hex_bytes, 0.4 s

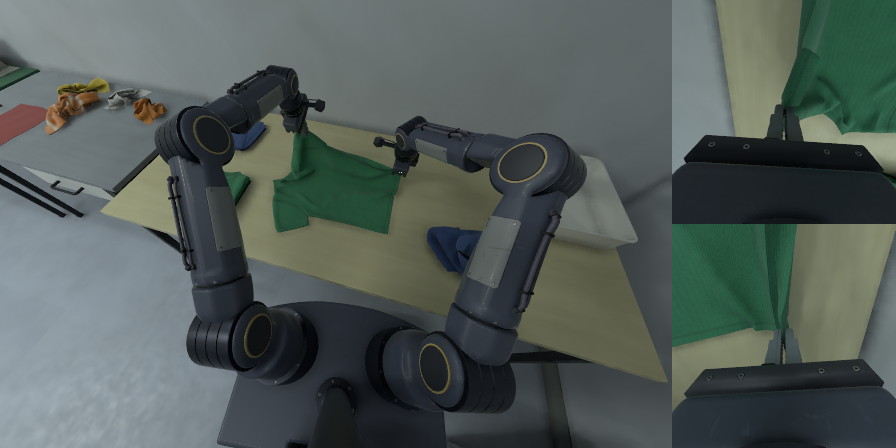R 224 584 590, 10 93 34, 27 -36 89, 4. L -111 497 698, 12 91 40, -26 42 -87, 3. Base. Head 8 58. Camera 687, 0 85 53, 100 0 0

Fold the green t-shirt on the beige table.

801962AFC772800800FC47FD6C4B588C27F4808FFF800800800800800
